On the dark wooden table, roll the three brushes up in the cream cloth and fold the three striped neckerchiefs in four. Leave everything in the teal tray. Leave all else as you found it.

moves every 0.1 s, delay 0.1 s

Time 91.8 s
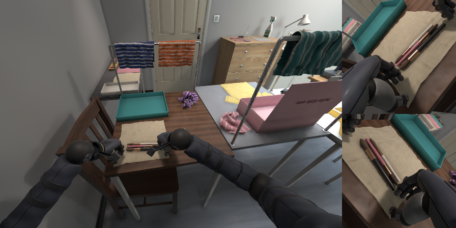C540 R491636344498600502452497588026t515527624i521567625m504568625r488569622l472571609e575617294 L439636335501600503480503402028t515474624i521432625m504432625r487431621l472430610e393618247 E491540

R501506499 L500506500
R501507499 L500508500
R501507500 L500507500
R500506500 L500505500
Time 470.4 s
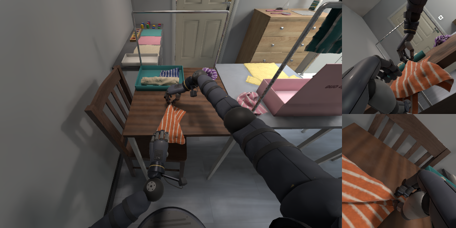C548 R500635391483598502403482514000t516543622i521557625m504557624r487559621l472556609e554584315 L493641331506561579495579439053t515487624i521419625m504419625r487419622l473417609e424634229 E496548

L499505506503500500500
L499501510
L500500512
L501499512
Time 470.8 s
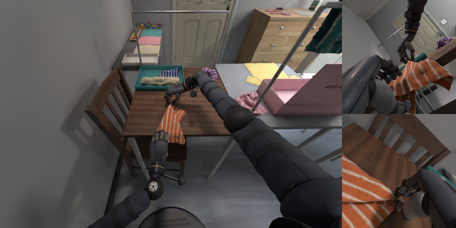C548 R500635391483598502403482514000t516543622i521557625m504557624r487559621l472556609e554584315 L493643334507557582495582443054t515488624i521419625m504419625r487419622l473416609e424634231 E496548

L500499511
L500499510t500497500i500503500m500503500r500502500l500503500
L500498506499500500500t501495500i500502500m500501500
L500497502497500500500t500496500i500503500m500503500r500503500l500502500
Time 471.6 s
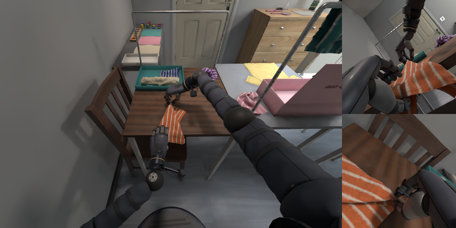C548 R500635391483598502403482514000t516543622i521557625m504557624r487559621l472556609e554584315 L493642340506561579495579440046t515483624i521422625m504422625r487425622l473423609e426634235 E496548

Lt500498500i500502500m500501500r500504500l500503500
Lt500492498i500504499m500502499r500504500l500505500
Lt500498500i500501500m500501500r500504500
Lt500502500r500498500l500498500
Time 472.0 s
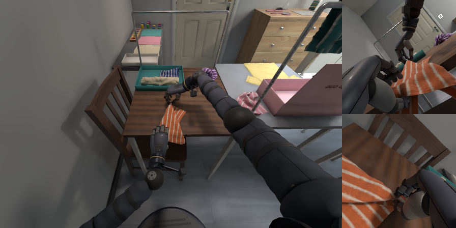C548 R500635391483598502403482514000t516543622i521557625m504557624r487559621l472556609e554584315 L493641340506563578495578437036t515478624i521427625m504426625r487429622l473427609e426634235 E496548

Lt500504501
Li500499500
hold
Lt500499500i500501500r500505500l500505500
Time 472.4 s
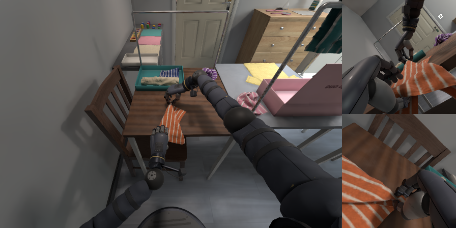C548 R500635391483598502403482514000t516543622i521557625m504557624r487559621l472556609e554584315 L493641340506563578495578437037t515479624i521427625m504427625r487427622l473425609e426634235 E496548

L500499499499500500500t500494499i500503499m500502499l500506500
L500499498498500500500t500495500i500504500m500505500r500505500l500504500
L499499498i500504500l500502500
L499499498498500500500t500497501m500504501r500504500l500504500
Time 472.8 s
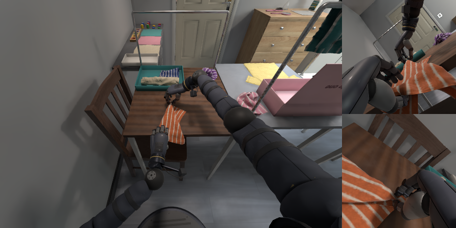C548 R500635391483598502403482514000t516543622i521557625m504557624r487559621l472556609e554584315 L493641339506564577495577436031t515475624i521430625m504429625r487432622l473430609e426634235 E496548

L500499497t500497500i500504500m500505500
L500499497498500500500t500496500i500504500m500505500r500505500l500505500
L500499498t500495500m500506500r500504500l500504500
L500498498499500500500i500504500m500505500r500505500l500505500
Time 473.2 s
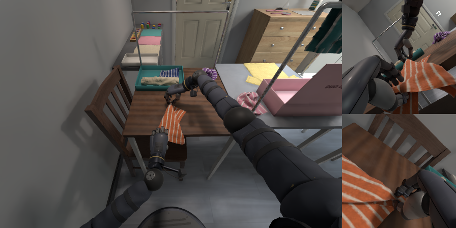C548 R500635391483598502403482514000t516543622i521557625m504557624r487559621l472556609e554584315 L493640338506566575495575434021t515471624i521435625m504436625r487437622l473435610e426634234 E496548

L500499498t500496500i500504500m500505500e498500502
L500500498t500495500m500505500r500504500l500504500
L500500498t500495500i500504500
L500500498t500495500i500504500m500506500r500505500l500506500
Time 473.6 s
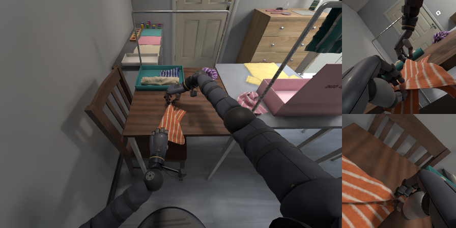C548 R500635391483598502403482514000t516543622i521557625m504557624r487559621l472556609e554584315 L493640337506567574495575434010t515466625i521439625m504442626r487442622l473440610e425634234 E496548

L500500498t500495500i500504500m500506500r500505500l500506500
L500500498t500495500i500504500m500506500r500505500l500506500
Lt500495500i500504500m500506499r500506500l500506500
Lt499494500i500505500m500506499r500506500l500505500
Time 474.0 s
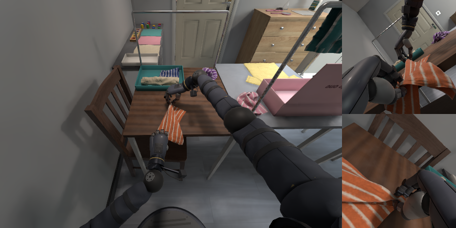C548 R500635391483598502403482514000t516543622i521557625m504557624r487559621l472556609e554584315 L493640336506567574495575434000t516460625i521444625m504448626r487448622l473447610e425634234 E496548

Lt499494500i500505500
Lt499493499i500506499
Lt500497499i500507499
Lt500492498i500504499
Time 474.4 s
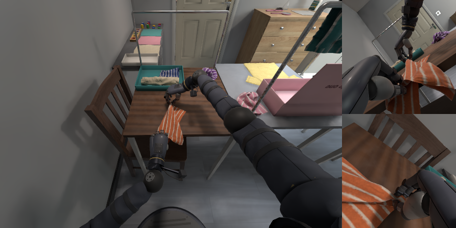C548 R500635391483598502403482514000t516543622i521557625m504557624r487559621l472556609e554584315 L493640336506567574495575434000t515459626i521446626m504450627r487453622l473451610e425634234 E496548

Lt500486496i499507498m500505498
Lt501480494i499509497m501506497
Lt501478492i499511495m501507496
hold
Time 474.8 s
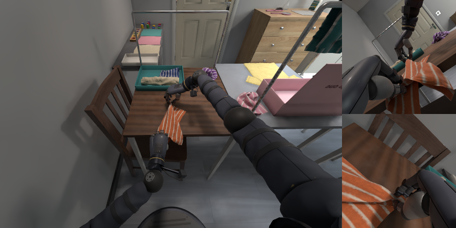C548 R500635391483598502403482514000t516543622i521557625m504557624r487559621l472556609e554584315 L493640336506567574495575434000t515458626i522446627m504449627r487453622l473451610e425634234 E496548

hold
Lt501481493i498512496
hold
hold
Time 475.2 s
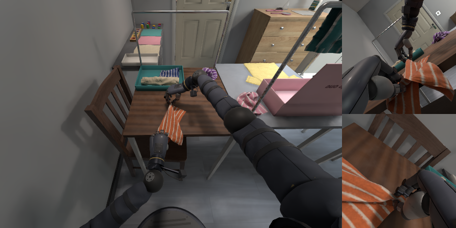C548 R500635391483598502403482514000t516543622i521557625m504557624r487559621l472556609e554584315 L493640336506567574495575434000t515456625i522445627m504449627r487453622l473451610e425634234 E496548

hold
hold
hold
hold
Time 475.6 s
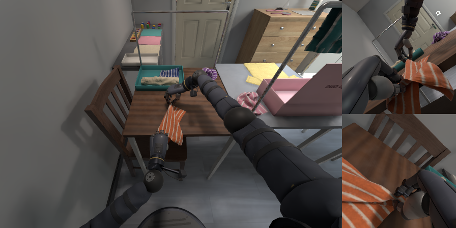C548 R500635391483598502403482514000t516543622i521557625m504557624r487559621l472556609e554584315 L493640336506567574495575434000t515456625i522445627m504449627r487453622l473451610e425634234 E496548

R498493499500501500500 L499491500502500500500
R496486499 L499481499504500500500
R496483498500501500500 L499476499505499500500
R496482498500502500500 L499476499506499499500
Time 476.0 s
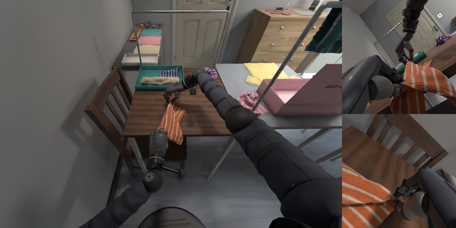C548 R499631390483598503403482515000t516543622i521557625m504557624r487559621l472556609e556584315 L492635336506564577495577436000t515456625i522445627m504449627r487453622l473451610e425634234 E496548

R495483498 L500477500506500499500
R494483498500501500500 L500477500505501500500e496498505
R493479498500502500500 L497476500504500500500e495498506
R492475499500502501500 L494474499504500500500
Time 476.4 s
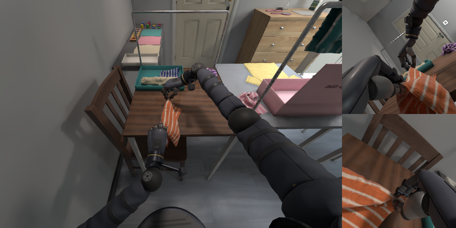C548 R497624390483598503403483518000t516543622i521557625m504557624r487559621l472556609e558584315 L492624336506557582495582443000t515456625i522445627m504449627r487453622l473451610e424634234 E496548

R491473500500502501500 L494474499504500500500
R491473500500502501500e502489504 L494474499503500499500
R490473499500502501500 L494474500503500499500
R491474500 L494474500504500500500
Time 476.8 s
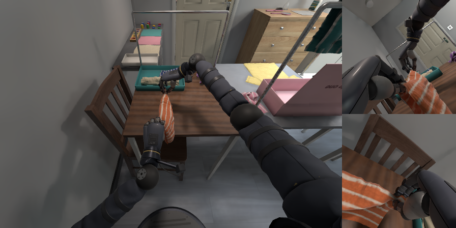C548 R493612389482598504404481521000t516543622i521557625m504557624r487559621l472556609e559581316 L489613336507553584496585447000t515456625i522446627m504449627r487453622l473451610e423633236 E496548

R490473500501501501500 L493474500504500500500
R491473499501502501500 L493474499503500500500e495498509
R491473499500502501500 L494473499503500500500e496498511
R492476500500502501500 L495476499503500500500e497498510
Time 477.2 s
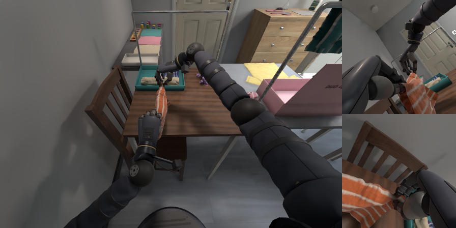C548 R489600389481598505405480523000t516543622i521557625m504557624r487559621l472556609e559577317 L487602336507549587496587451000t515456625i522446627m504449627r487453622l473451610e421632239 E496548

R494485500 L497485500
R498495500
hold
L500500500
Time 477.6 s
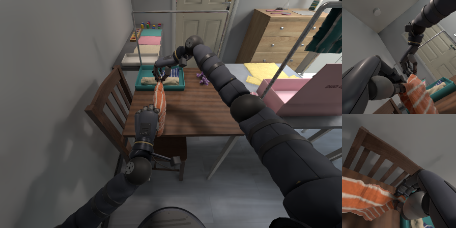C548 R487595389480598505405479524000t516543622i521557625m504557624r487559621l472556609e557574318 L485596336507547588496588453000t515456625i522446627m504449627r487453622l473451610e420632242 E496548

hold
hold
hold
hold
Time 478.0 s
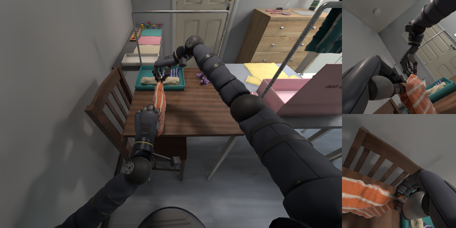C548 R487595389480598505405479524000t516543622i521557625m504557624r487559621l472556609e557574318 L485596336507547588496588453000t515456625i522446627m504449627r487453622l473451610e420632242 E496548

hold
hold
hold
hold
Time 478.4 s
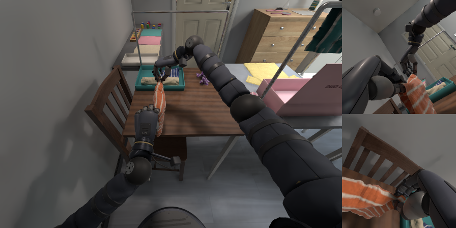C548 R487595389480598505405479524000t516543622i521557625m504557624r487559621l472556609e557574318 L485596336507547588496588453000t515456625i522446627m504449627r487453622l473451610e420632242 E496548

hold
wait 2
R497504501500501500500 L497504499
R493508502 L493509498
R491511502500501500500 L492511498
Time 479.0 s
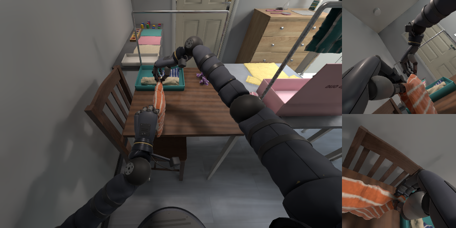C548 R486596390480598505405479525000t516543622i521557625m504557624r487559621l472556609e557574318 L484597336507547588496588453000t515456625i522446627m504449627r487453622l473451610e420632242 E496548

R492510502500502500500 L492510499
R493510502 L492510499
R495510501500502500500 L494510499
R501511501 L502510499500500503500
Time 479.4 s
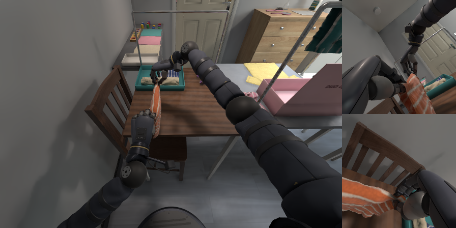C548 R483601391480598506406479527000t516543622i521557625m504557624r487559621l472556609e554575318 L481602335507547588496588453000t515456625i522446627m504449627r487453622l473451610e416631237 E496548

R509510501501501501500 L511510500500500506500
R515510501501502502500 L517510500500500508500
R516510501500502502500 L518510501500500508500
R515510501500501502500 L516510500500500508500e509502506
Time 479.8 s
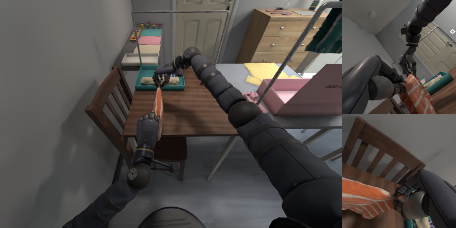C548 R487605391479597507407478529000t516543622i521557625m504557624r487559621l472556609e557579316 L486606335502548588488587453000t515456625i522446627m504449627r487453622l473451610e418632237 E496548

R513510500501501502500 L515510500500500508500e508501507
R514510500501502502500 L515510500500501508500
R515510500501501503500 L516510500500502508500
R516511500501501504500 L515511500499503508500
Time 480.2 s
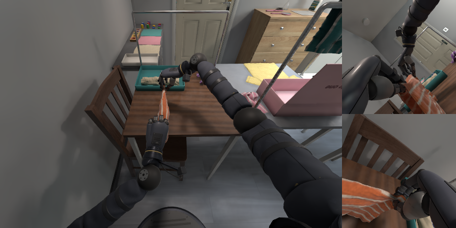C548 R493610391476597509408474531000t516543622i521557625m504557624r487559621l472556609e562584314 L492611335497547588478585453000t515456625i522446627m504449627r487453622l473451610e422633239 E496548

R515512500501501503500 L514511501499503508500
R515511500501501503500 L515510501499503508500
R515511500501501504500 L515510500499503508500
R515511500501501504500 L515511499499503508500
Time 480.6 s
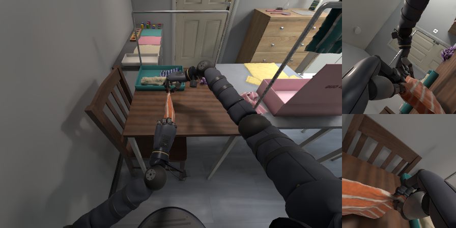C548 R499614391471595511410469532000t516543622i521557625m504557624r487559621l472556609e567589312 L499615336495548588465581453000t515456625i522446627m504449627r487453622l473451610e425633242 E496548

R515511500501501503500 L515512500499503509500
R515511500501501503500 L514511501499503509500
R515511500501501504500 L514511500499503508500
R515513500502500504500 L515512500499502508500
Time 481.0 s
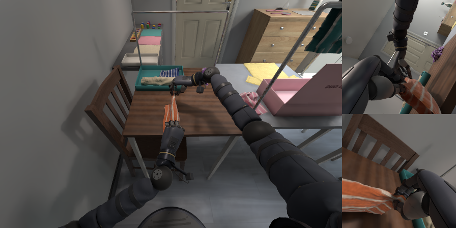C548 R505619392466593513413464533000t516543622i521557625m504557624r487559621l472556609e571593308 L505620336492548587453576454000t515456625i522446627m504449627r487453622l473451610e427633244 E496548

R515514500502501504500 L516513500499502509500e508500509
R515514500502501504500 L516513500498502509500e509500509
R516514500501501504500 L515514500498502509500e510500507
R516514500501501504500 L515514499499501509500e511500506
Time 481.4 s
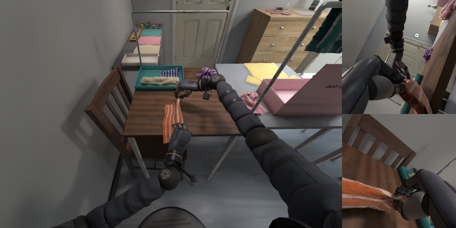C548 R512625392460590516415457532000t516543622i521557625m504557624r487559621l472556609e575598305 L511626336488549586443568454000t515456625i522446627m504449627r487453622l473451610e431633247 E496548

R516515500502501504500 L515514499499501509500
R515514500502501505500 L516514500499502509500
R515515500501501505500 L516514500499502509500
R515515500502501504500 L515514500499502510500
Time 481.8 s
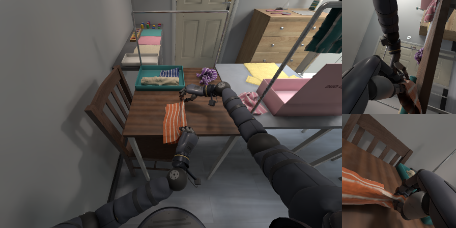C548 R518631392455587518419451533000t516543622i521557625m504557624r487559621l472556609e576601302 L518632336484548586433559455000t515456625i522446627m504449627r487453622l473451610e435633250 E496548

R514514499502501503500 L514513500499502509500
R509507499501500502500 L509508500499501505500
R503503500
hold
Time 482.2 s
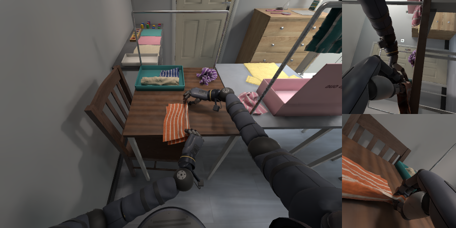C548 R523636392451585520421447532000t516543622i521557625m504557624r487559621l472556609e577604300 L522637336480547586426551455000t514456625i522446627m504449627r487453622l473451610e440633252 E496548

hold
hold
hold
L501501499500500507500
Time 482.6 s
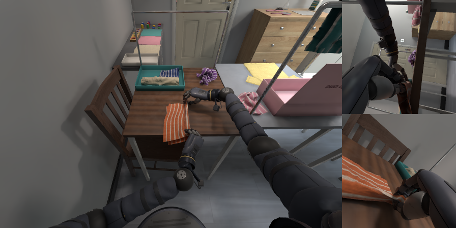C548 R523636392451585520421447532000t516543622i521557625m504557624r487559621l472556609e577603300 L522637336480547586427551455000t514456625i522446627m504449627r487453622l473451610e440633252 E496548

R500501500 L503501499500501514500
L504501500501502516500
R501501500 L504502500501502516500
R500501500 L503503500500501516500
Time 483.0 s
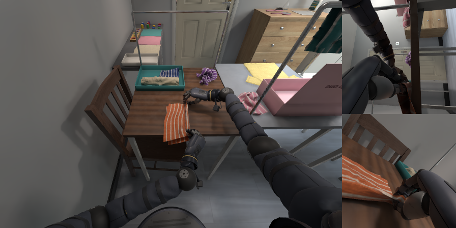C548 R523636392451585520421447532000t516543622i521557625m504557624r487559621l472556609e577603300 L523637336473542587417536457000t514456625i522446627m504449627r487453622l473451610e441632254 E496548

R500501500 L503502499500501515500
R500501500 L503502499501502515500e504496510
R500501500 L503502500501502516500
R500501500 L503502500500501516500
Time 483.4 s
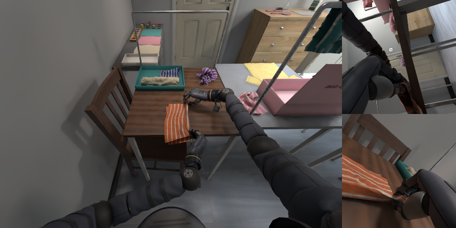C548 R523637392451585520421447532000t516543622i521557625m504557624r487559621l472556609e577604300 L524638336466534588410516459000t514456625i522446627m504449627r487453622l473451610e443631257 E496548

R501501500 L504502499500501516500
R501501499 L503502499500502516500
L502502500500502514500
R500501500 L502502500500501509500
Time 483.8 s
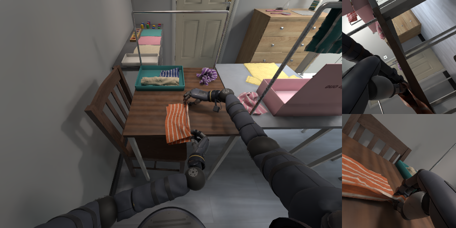C548 R523637392451585520421447532000t516543622i521557625m504557624r487559621l472556609e577604300 L525638336461526589408497461000t514456625i522446627m504449627r487453622l473451610e446630260 E496548

L501500500
hold
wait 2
R500499500 Lt502482494
R500499500500501500500t501505498 L500500499t502487496i498509497m500506497r500499500l499499500
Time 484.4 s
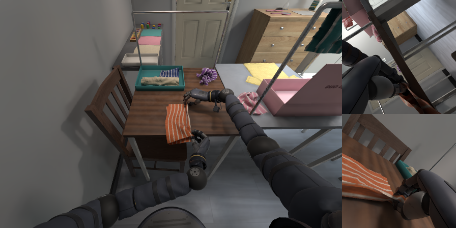C548 R523637392451585520421447532000t516543622i521557625m504557624r487559621l472556609e577604300 L526639336460522589408490461000t514456625i522446627m504449627r487453622l473451610e447630261 E496548

R501498500t500502499i500497499m500501500l500502500 Lt501500498i499501498m500498498r500493500l500496499
R501498500t500494501i500502500m500503501r500503501l500506500 Lt501502499i499503499m500500498r500495500l499495500
R501498500500501499500t500487502i500507500m500506501r500505501l500507500 L500500499t501511499i500494499m501492499r500490500l499489500
R501498500i500507501r500504501l500508500 Lt502506499i499499499m501497499r500496500l500495500
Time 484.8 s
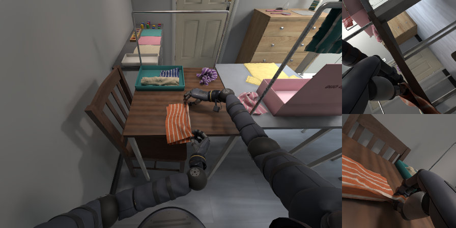C548 R524637392451585520422447533000t515543622i521557625m504558624r487559621l472557609e577604300 L526639336460523589408490461000t514456625i521445626m503447626r487449622l473449609e447630261 E496548

Rt500488502i500509501m500507501r500506500l500509500 Lt501511499i500492499m500491500r500492500l500493500
R501497499499501499500t500494501i500504501m500504501r500503500l500506500e506499499 L500500498t500504500i500497500m500497500r500496500
R502494497499505499500t500494500i500505500m500505500r500505500l500506500e513503492 L499500493501500498500t500504500i500495500m500495500r500494500l500494500
R504491494500508499500t500497500i500502500m500502500r500502500l500503500e518508485 L499499488501500496500t500502501i500497500m500497500r500496500l500495500
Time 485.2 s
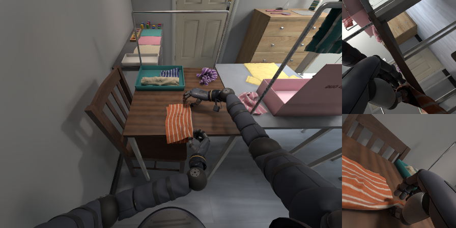C548 R524636392453586521421449534023t515528625i521566626m504566626r487566622l473568609e579604299 L526639335460523589408490461013t515467624i521440625m504440625r487440622l472439609e447630261 E496548

R504489491500509500500t500496500i500504500m500504500r500504500l500504500 L499499486500500495500i500497500
R504489491500510500500i500503500m500503500 L499500485500500495500t500503500i500497500m500498500r500498500l500497500
R504489492499510499500t500496500i500504500m500504500r500504500l500504500 L499499486500500496500
R503490490500510500500 L498500487499499495500t500503500i500497500m500497500r500497500l500497500
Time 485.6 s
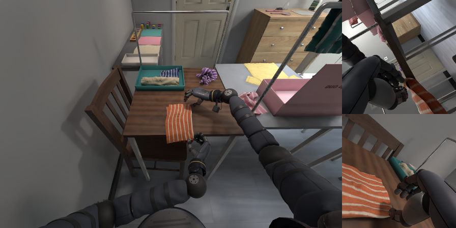C548 R526632389457586526426449545031t515524624i521570626m504570626r487570622l473572609e586607292 L525639330462525589408496462018t515470625i521437625m504437625r487436622l472434609e445631257 E496548

R503493483501509501500t500496500i500504500m500503500r500504500l500504500 L493500490498499491500r500497500
R502496474502507503500m500503500 L488501494497499486500t500504500i500496500m500496500r500496500l500496500e484503493
R502497470503507503500t500496500i500504500m500504500r500504500l500503500 L486500496497498484500m500497500r500497500e482502493
R501498470504507503500l500502500 L486500497497498484500t500504500i500497500m500497500r500497500l500497500
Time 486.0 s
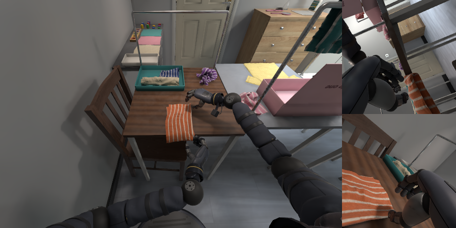C548 R527628382459585533433448553039t515520624i521574626m504574626r487574622l473577609e595610283 L523639326465532588408508461024t515473624i521433625m504433625r487433622l472431609e441633253 E496548

R501498470504507504500t500496500i500503500m500504500r500504500l500504500 L486501497497498484500t500504500i500497500m500496500r500496500l500497500
R501498470503506504500i500503500 L486501496496498484500t500504500i500496500m500496500r500496500l500496500
R502498471503506503500t500496500i500504500m500504500r500504500l500504500 L486501496496499484500t500504500i500496500m500496500r500496500l500496500
R502498471503507503500 L485501497497499484500t500503500i500496500m500497500r500497500l500496500
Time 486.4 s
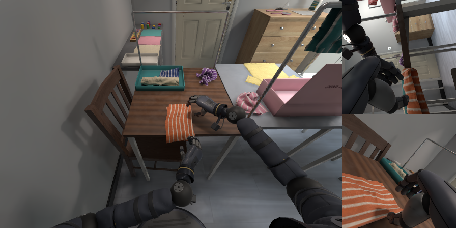C548 R528628371459582541441442557046t515517624i521577626m504578626r487578622l473580609e602615269 L518640324471543585413525457032t515477624i521430625m504430625r487429622l473427609e434633249 E496548

R501498470503507504500t500496500i500503500m500503500r500503500l500503500 L485501497497498484500t500504500i500496500m500496500r500496500l500496500
R500499470503507504500t500497500i500503500m500503500r500503500l500503500 L485501496497498485500t500504500
R501499471503507503500t500496500i500504500m500504500r500504500l500504500 L486501497497498485500t500505500i500496500m500496500r500496500l500496500
R501499471503506503500t500497500 L486502497496498484500m500497500r500497500e483497490
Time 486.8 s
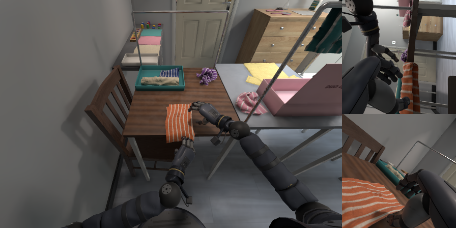C548 R529626357460577550452436560055t515512624i521582626m504582626r487582622l473585609e602620253 L511641322482554582424545453042t515482624i521424625m504424625r487424622l473422609e426633243 E496548

R499502472504505503500t500497500i500503500m500503500r500503500l500502500 L487502499497499484500t500504500i500496500m500496500r500496500l500496500e483497491
R497506474504505502500t500497500i500503500m500503500r500503500l500501500 L489502500497500485500i500497500m500497500r500497500l500497500
R496507474504505502500l500502500 L491503501497501485500t500504500i500496500m500496500r500496500l500497500
R496507474504505502500t500497500i500502500m500502500r500503500l500501500 L491504502497501485500i500497500m500497500r500497500l500497500
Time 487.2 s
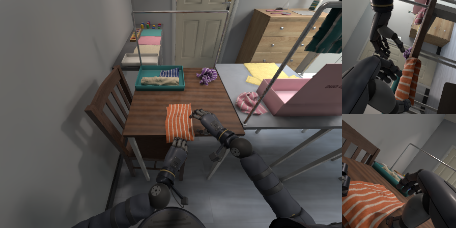C548 R529627345461572557460431560062t515509625i521586626m504586626r487586622l473588609e596625236 L506642322494561579436559450051t515486624i521420625m504420625r487420622l473417609e420632238 E496548

R496507474504504502500l500502500 L490504502498501485500t501504500i500496500m500496500r500496500l500497500
R496507474504504502500t500497500i500502500m500502500r500502500l500502499 L490504501497500485500t501503500i500497500m500497500r500497500l500497500
R496508474504505503500i500502500 L491504501497500485500t500504500i500497500m500497500r500496500
R496508476503505503500 L491503502498500485500i500497500m500497500r500497500l500497500
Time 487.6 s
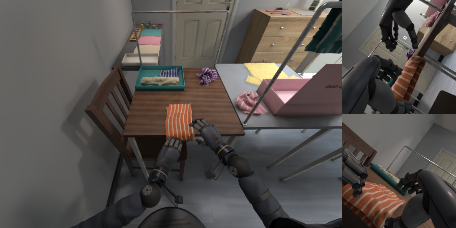C548 R527630334463567564466426558067t515506625i521588626m504588626r487589622l473590609e590626219 L503643322510564576450569448059t515490624i521416625m504416625r487415622l473413609e415631234 E496548

R497510486502503502500 L493502504498501487500t500503500e493497496
R499513496502502501500 L495501507498501490500t500503500i500497500m500497500r500498500
R500516501 L495500510498501491500t500502500l500499500
R499515501501501500500 L496500510498500491500t500502500i500498500m500498500r500498500l500498499
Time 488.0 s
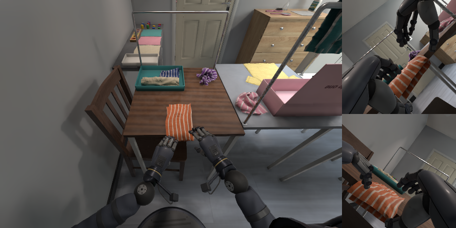C548 R526634328465563569471422556070t515504625i521589626m504589626r487589622l473588610e586625210 L500644324523564574464576446066t515494624i521413625m504413625r487412622l473410609e412630232 E496548

R499514501502501500500 L496499509499500492500
R499513500501502501500 L496499507499501492500
R500508500 L497500505
R500503500500500500500 Ll499497499
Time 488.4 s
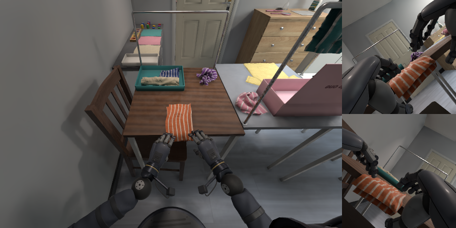C548 R526640328466562571473421556070t515504625i521589626m504589626r487589622l473588610e585625210 L499644328532562572473579444069t515495624i521411625m504411625r487411622l473412609e412630232 E496548

hold
hold
hold
hold
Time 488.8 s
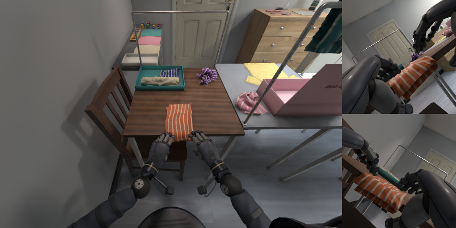C548 R526641328466562571473421556070t515504625i521589626m504589626r487589622l473588610e586625210 L499644328532562572474579444069t515495624i521411625m504411625r487411622l473411609e412630232 E496548

R500500501
hold
R500500501
hold
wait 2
